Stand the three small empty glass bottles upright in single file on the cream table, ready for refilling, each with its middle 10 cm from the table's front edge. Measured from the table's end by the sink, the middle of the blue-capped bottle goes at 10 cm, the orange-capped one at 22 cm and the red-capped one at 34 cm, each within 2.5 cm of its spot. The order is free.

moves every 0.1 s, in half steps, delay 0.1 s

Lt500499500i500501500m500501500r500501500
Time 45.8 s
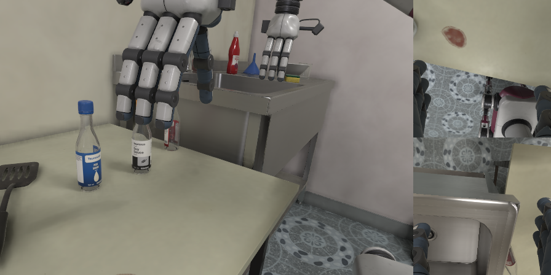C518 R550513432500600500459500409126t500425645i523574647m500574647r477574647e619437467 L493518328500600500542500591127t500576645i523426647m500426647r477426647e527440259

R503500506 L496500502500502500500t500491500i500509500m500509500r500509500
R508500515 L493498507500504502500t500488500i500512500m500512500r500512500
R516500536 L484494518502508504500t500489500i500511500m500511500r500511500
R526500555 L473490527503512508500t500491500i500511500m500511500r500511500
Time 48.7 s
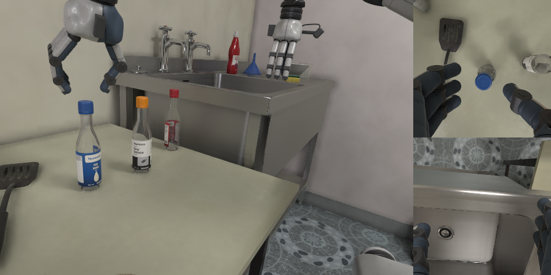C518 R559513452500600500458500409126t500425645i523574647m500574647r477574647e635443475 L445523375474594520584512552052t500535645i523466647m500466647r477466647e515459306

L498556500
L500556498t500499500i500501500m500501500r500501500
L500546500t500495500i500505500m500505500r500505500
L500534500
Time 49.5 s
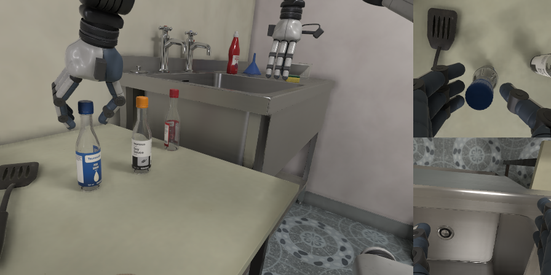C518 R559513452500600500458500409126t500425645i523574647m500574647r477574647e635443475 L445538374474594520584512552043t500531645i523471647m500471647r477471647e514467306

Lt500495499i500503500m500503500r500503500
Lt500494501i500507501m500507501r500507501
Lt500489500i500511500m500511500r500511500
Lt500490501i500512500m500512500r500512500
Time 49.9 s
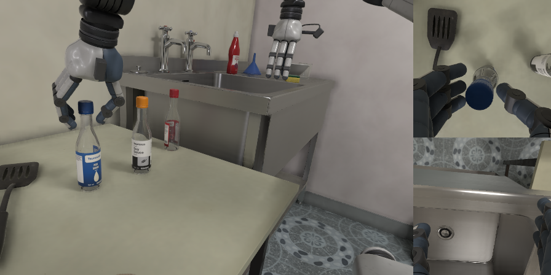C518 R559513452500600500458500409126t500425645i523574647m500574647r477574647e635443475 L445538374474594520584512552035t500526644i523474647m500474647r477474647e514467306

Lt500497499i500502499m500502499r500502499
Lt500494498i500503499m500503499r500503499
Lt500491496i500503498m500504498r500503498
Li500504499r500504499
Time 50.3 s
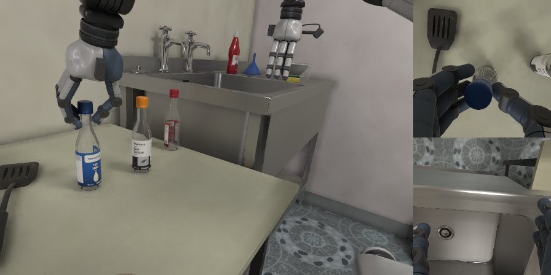C518 R559513452500600500458500409126t500425645i523574647m500574647r477574647e635443475 L445538374474594520584512552021t500519644i523482646m500481646r477482646e514467306

L500494500t500493498m500506499
L500486500i500502500m500507498r500502500
L500472500m500508498
L500458500m500509498
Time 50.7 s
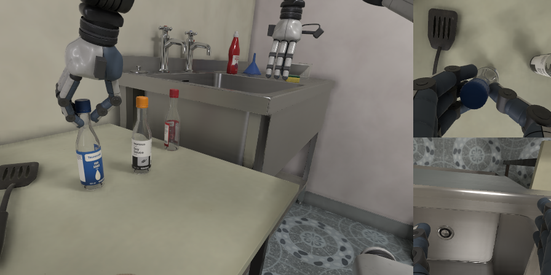C518 R559513452500600500458500409126t500425645i523574647m500574647r477574647e635443475 L445537374474594520584512552018t500515643i523486645m500480647r477486645e514466306

L500456500i500501500r500501500
L502466500i500501500m500509497r500501500
L500480500t500494498
Li500501500m500509497r500501500
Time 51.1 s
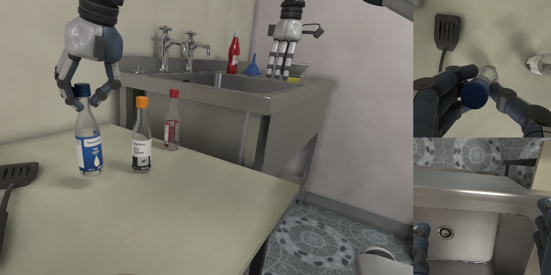C518 R559513452500600500458500409126t500425645i523574647m500574647r477574647e635443475 L445529374474594520584512552018t500515644i523487645m500480647r477487645e515462306

hold
hold
L508500501
L519500504
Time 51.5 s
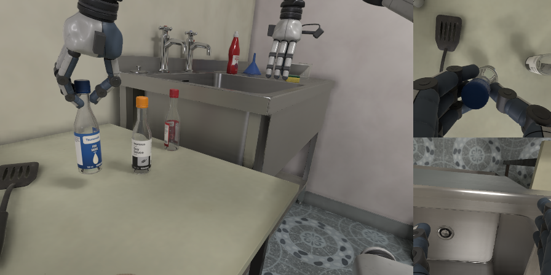C518 R559513452500600500458500409126t500425645i523574647m500574647r477574647e635443475 L445528374474594520584512552018t500516644i523487645m500481647r477487645e515462306

L535498506e500484478
L551498508e501476472
L574500510e505466469
L590498512
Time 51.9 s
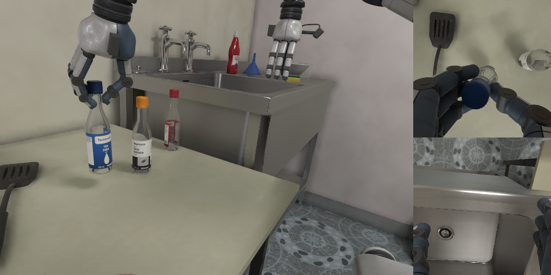C518 R559513452500600500458500409126t500425645i523574647m500574647r477574647e635444475 L452528376474594520584512552018t500516644i523487645m500481647r477487645e515458302

L602498517
L609500518
L611502518e515460494
L611500518
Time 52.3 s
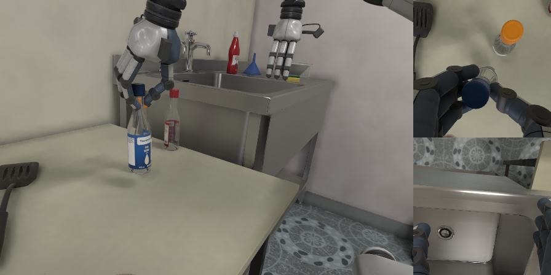C518 R559513452500600500458500409126t500425645i523574647m500574647r477574647e635443475 L473528379473594520584513552018t500516644i523487645m500481647r477487645e518448298

L610498516
L611498518e522462516
L611500518e520468520
L609500518e524470532
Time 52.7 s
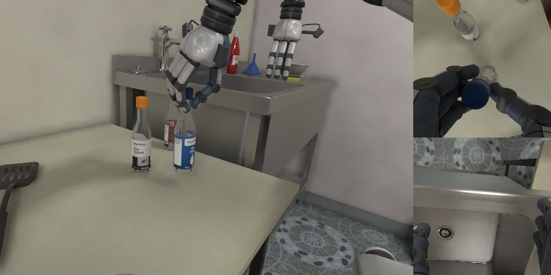C518 R559513452500600500458500409126t500425645i523574647m500574647r477574647e635443475 L496528383473594520584513552018t500516644i523487645m500481647r477487645e522439300

L608500516m500510497e528466533
L606498516e528470537
L594504514
L576510512
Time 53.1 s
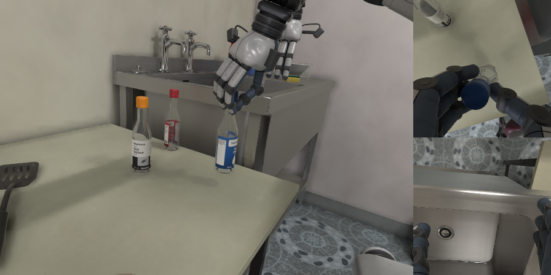C518 R560513452500600500458500409126t500425645i523574647m500574647r477574647e635443475 L520528386473594520584513552018t500516644i523487645m500481647r477487645e528432307

L553518506
L532526502
L512534501
L502536502e491518513
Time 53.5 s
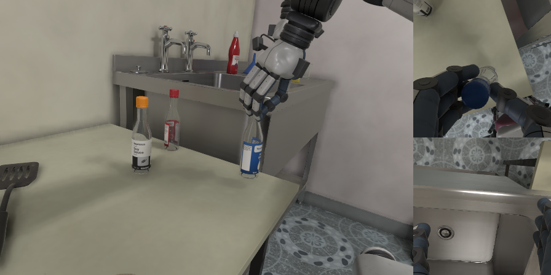C518 R560513452500600500458500409126t500425645i523574647m500574647r477574647e635443475 L532532388474594520584512552018t500516644i523487645m500481647r477487645e532430314

L500526500
L500518500t500496499m500508498
L500510500t500499500m500503499
Lt500501500i500499500m500499500r500499500
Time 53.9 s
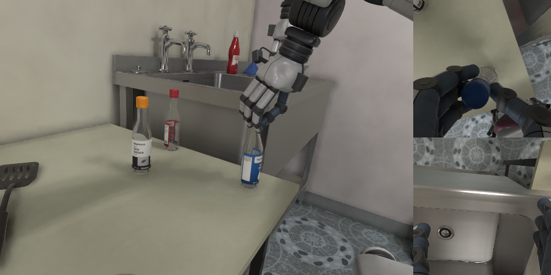C518 R559513452500600500458500409126t500425645i523574647m500574647r477574647e635443475 L532538388474594520584512552018t500516644i523487645m500481647r477487645e530434316

Lt500502500i500498500m500498500r500498500
Lt500503500i500496500m500497500r500496500
Lt500504500i500495500m500496500r500495500
Lt500513500i500486501m500489500r500486501
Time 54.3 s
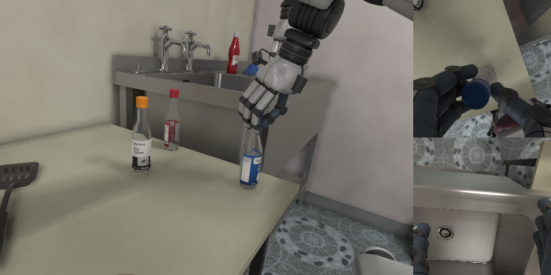C518 R559513452500600500458500409126t500425645i523574647m500574647r477574647e635443475 L532538388474594520584512552023t500518644i523485645m500478647r477485645e530434317

Li500487501m500492499r500487501
Li500489501r500489501
Lt500506501m500499500
hold
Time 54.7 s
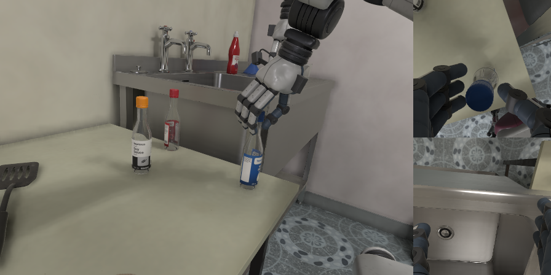C518 R559513452500600500458500409126t500425645i523574647m500574647r477574647e635443475 L532538388474594520584512552042t500529644i523472646m500470646r477472646e530434317

Li500498500r500498500
Lt500501500
hold
hold
hold
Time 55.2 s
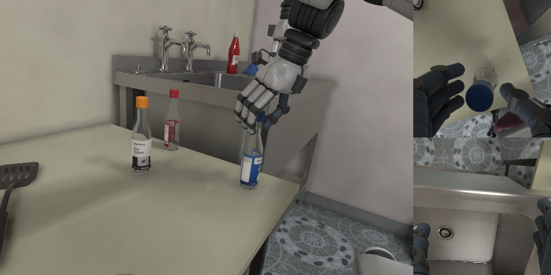C518 R559513452500600500458500409126t500425645i523574647m500574647r477574647e635443475 L532538388474594520584512552044t500531645i523470646m500470647r477470646e530434317

hold
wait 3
L500490500t500504500i500496501m500496500r500496501
L500478500
L500456500i500496500r500496500
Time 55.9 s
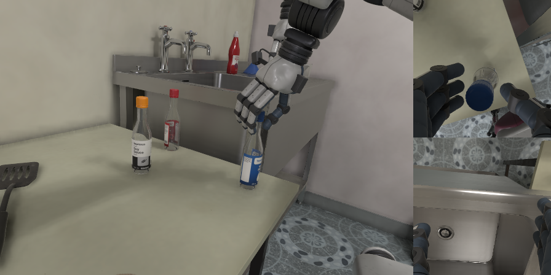C518 R559513452500600500458500409126t500425645i523574647m500574647r477574647e635443475 L532538388474594520584512552045t500532645i523470646m500470647r477470646e530433316

L500438500e509474471
L494428505e506476467
L487426513502504500500e505482471
L469436532502508502500e502490484
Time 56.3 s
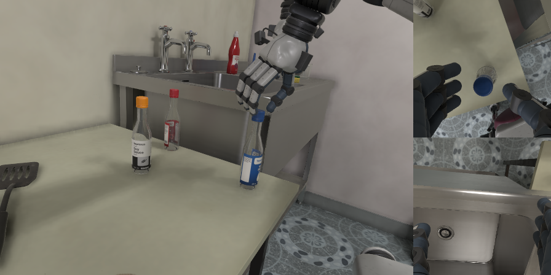C518 R559513452500600500458500409126t500425645i523574647m500574647r477574647e635444475 L532526389474594520584512552051t500535645i523466646m500467647r477466646e532429311

L455454545504512504500e492510501
L438478561507516505500e481528512
L427490569507518507500e482534522
L427496570509520507500e479544530
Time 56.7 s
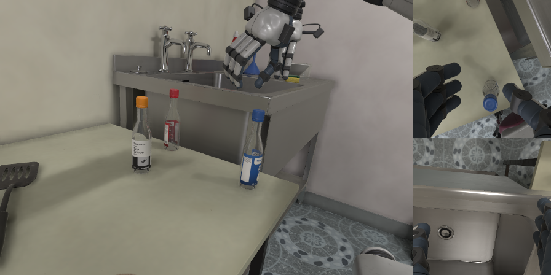C518 R559513452500600500458500409126t500425645i523574647m500574647r477574647e635443475 L523515398474593525588512545051t500535645i523466646m500467647r477466646e531430310

L428498572509520507500e479548529
L428502572509520507500e482552534
L428502572509520509500e486552538
L428500574509520509500e489558542
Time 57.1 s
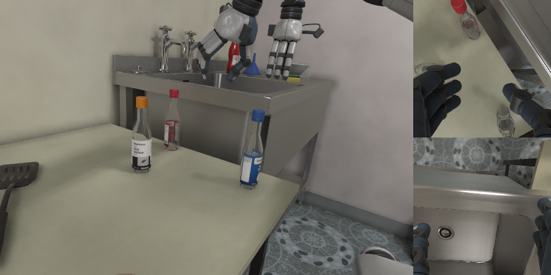C518 R559513452500600500458500409126t500425645i523574647m500574647r477574647e635443475 L507515413475591534593514533051t500535645i523466646m500467647r477466646e526440317

L426502573509520509500
L426506573511520507500
L430508572511520507500
L441516563509520507500
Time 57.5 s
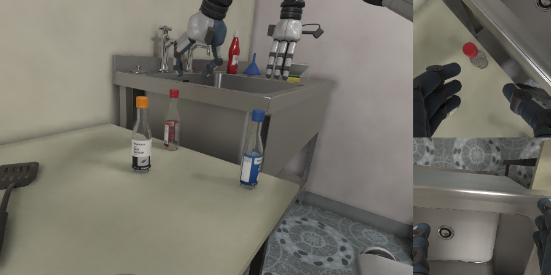C518 R559513452500600500458500409126t500425645i523574647m500574647r477574647e635443475 L491515428476587543597517519051t500535645i523466646m500467647r477466646e525453327

L451524550507518509500
L469526530507512507500
L486522516504506504500
L495512507
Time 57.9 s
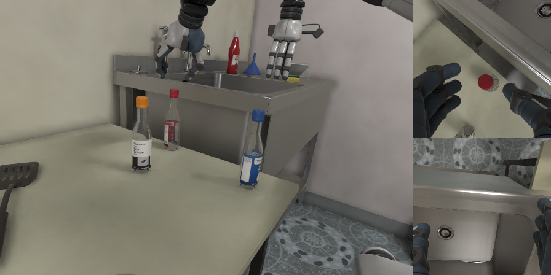C518 R559513452500600500458500409126t500425645i523574647m500574647r477574647e635443475 L481520439478584549598520508051t500535645i523466646m500467647r477466646e528466338

L498504502502500502500
L500502500
hold
hold
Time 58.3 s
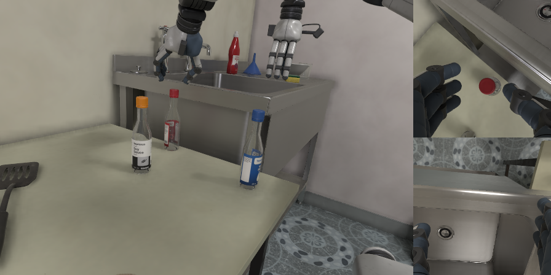C518 R559513452500600500458500409126t500425645i523574647m500574647r477574647e635443475 L480521439478583551597521507051t500535645i523466646m500467647r477466646e528468338

L500508500
L500520500
L500538500
L502554502
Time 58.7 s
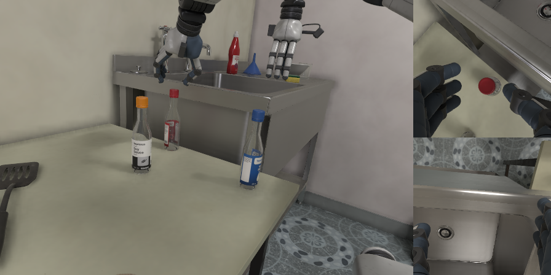C518 R559513452500600500458500409126t500425645i523574647m500574647r477574647e635443475 L480523439478583551597521507051t500535645i523466646m500467647r477466646e527468338

L502560500e496536502
L500556500t500496500i500504500m500505500r500504500e498536502
L498542500t500495500i500505500r500505500e498526502
L500528500e500516502
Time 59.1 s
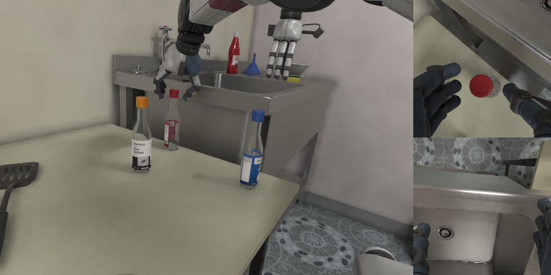C518 R559513452500600500458500409126t500425645i523574647m500574647r477574647e635443475 L481535439478583551597521507051t500535645i523466646m500467647r477466646e527475339

L500514500t500499500i500501500m500501500r500501500e500508500
Lt500495499i500502500m500503499r500502500
Lt500498500i500502500m500501500r500502500
Lt500496500m500502500
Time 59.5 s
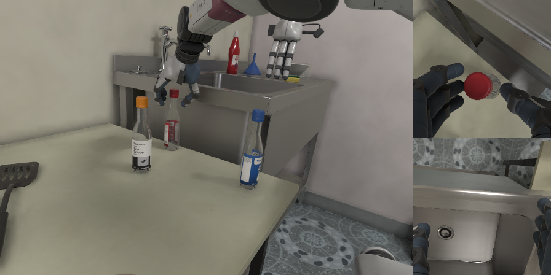C518 R559513452500600500458500409126t500425645i523574647m500574647r477574647e635443475 L481538439478583551597521507043t500531645i523470646m500471647r477470646e527477339

Li500503500m500503500r500503500
Lt500490500i500511500m500511500r500511500
Lt500488500i500512500m500512500r500512500
Lt500489500i500512500m500511500r500512500
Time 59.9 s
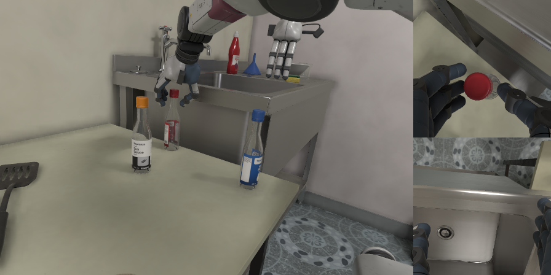C518 R559513452500600500458500409126t500425645i523574647m500574647r477574647e635443475 L481538440478583551597521507035t500527645i523474647m500475647r477474647e527477339

Lt500497499i500501499m500502499r500501499
Lt500495498i500502499m500503499r500502499
Lt500492497i500502499m500505498r500502499
L500498500
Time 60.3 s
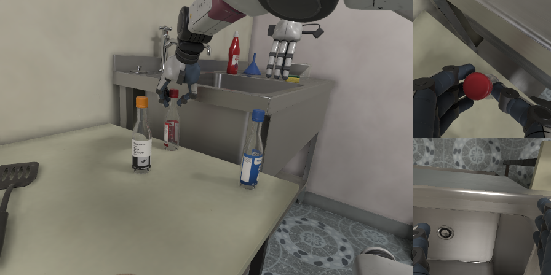C518 R559513452500600500458500409126t500425645i523574647m500574647r477574647e635443475 L481538440478583551597521507020t500519645i523482646m500482647r477482646e527477339

L500490500t500492497i500503499m500507498r500503499
L500480500i500503500m500508498r500502500
L500466500t500493498r500502500
L500456498
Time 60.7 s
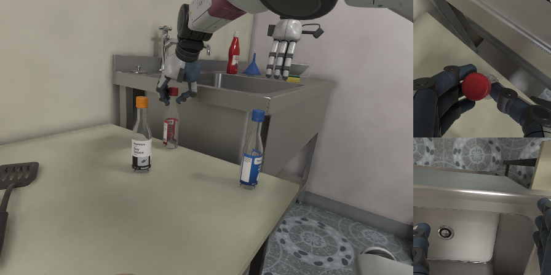C518 R559513452500600500458500409126t500425645i523574647m500574647r477574647e635443475 L481537440478583551597521507018t500517644i523485645m500482647r477485645e527476339

L500460498i500502499m500509497
L502474500t500492498i500503499r500501500
L500486500
hold
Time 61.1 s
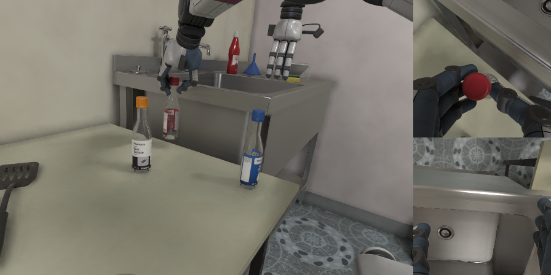C518 R559513452500600500458500409126t500425645i523574647m500574647r477574647e635443475 L481529439478583551597521507018t500517644i523485646m500482647r477487645e527472338

Lt500492497m500510497r500501499
L500500500
hold
L501500494
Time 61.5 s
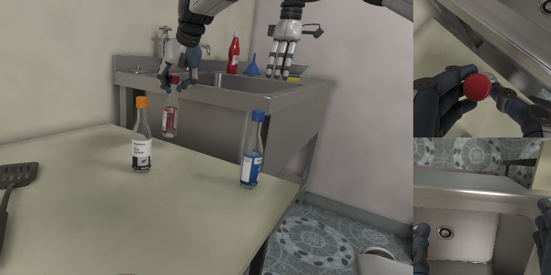C518 R559513452500600500458500409126t500425645i523574647m500574647r477574647e635443475 L481528439478583551597521507017t500516645i523486646m500482647r477488645e527471338

L502500484
L504500467
L509500453
L511498434e466468425
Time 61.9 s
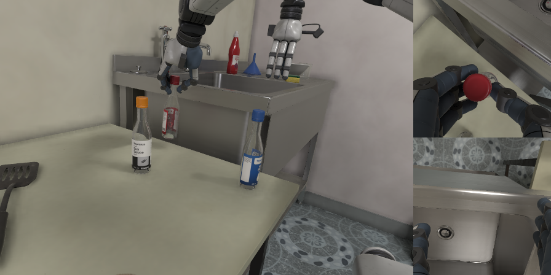C518 R559513452500600500458500409126t500425645i523574647m500574647r477574647e635443475 L481529436478583551597522507017t500516645i523486646m500482647r477488644e524469333

L513498420
L516500408
L519500399
L518500395e482466397
